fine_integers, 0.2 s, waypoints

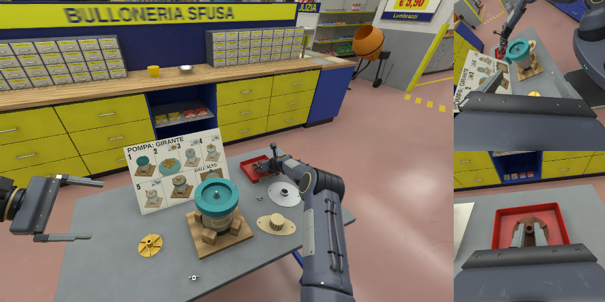R 790 -404 54, 79 13 -60, 15 -99 -1, 19. L 424 210 349, 8 -86 -51, -90 15 -40, 110. Camera 58 -23 739, 78 -20 -60, -26 -97 0
78970,-40378,5363,-27382,-2034,-13614,1921,42388,20964,34904,13304,-19771,11946,11000

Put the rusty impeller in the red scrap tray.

78880,-40364,4310,-27379,-2012,-13640,27,42356,20965,34917,13296,-19776,11960,11000
